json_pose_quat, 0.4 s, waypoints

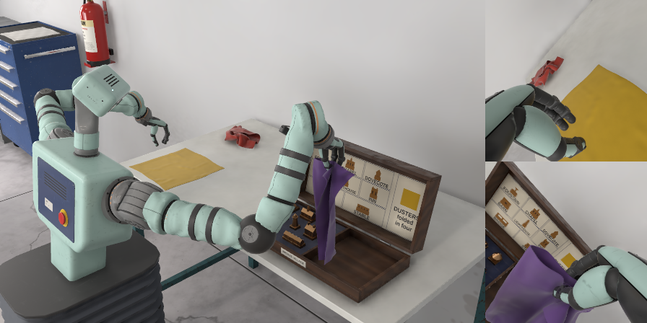R 475 -505 332, 5 0 -100, 100 -1 5, 0, tips 14 39 103, 18 48 106, 3 43 104. L 500 333 140, 0 0 -100, -100 1 0, 20, tips 13 -23 104, 18 -55 105, 3 -56 105. Base. Camera -497 -1288 953, 59 68 -43, 75 -66 -3
{"right": {"position": [0.475, -0.505, 0.332], "rotation": [0.018, 0.709, 0.704, 0.020], "gripper": 0.000, "thumb": [0.014, 0.039, 0.103], "index": [0.018, 0.048, 0.106], "middle": [0.003, 0.043, 0.104]}, "left": {"position": [0.500, 0.333, 0.140], "rotation": [0.000, -0.703, 0.711, 0.000], "gripper": 0.020, "thumb": [0.013, -0.023, 0.104], "index": [0.018, -0.055, 0.105], "middle": [0.003, -0.056, 0.105]}, "base": [0.000, 0.000, 0.000]}

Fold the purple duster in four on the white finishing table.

{"right": {"position": [0.475, -0.505, 0.333], "thumb": [0.014, 0.045, 0.101], "index": [0.017, 0.038, 0.102], "middle": [0.004, 0.042, 0.104]}, "left": {"rotation": [0.000, -0.703, 0.711, -0.001], "index": [0.018, -0.056, 0.105]}}
